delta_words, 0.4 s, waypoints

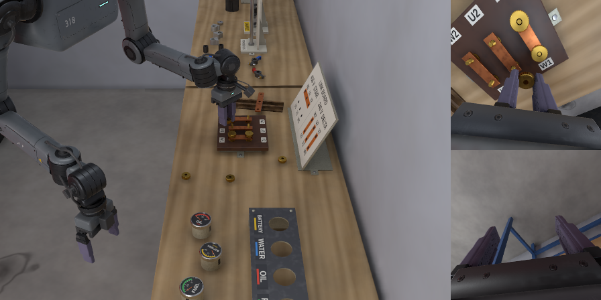R -329 942 888, 0 100 0, 43 0 90, 94. L -4 891 1399, 0 100 0, -71 0 -70, 26. Base. Camera 1775, -1 59 81, 100 1 0

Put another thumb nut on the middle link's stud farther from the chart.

R right 0 L right 17 down 8 away 17 ccw 42 close 26 B500500500
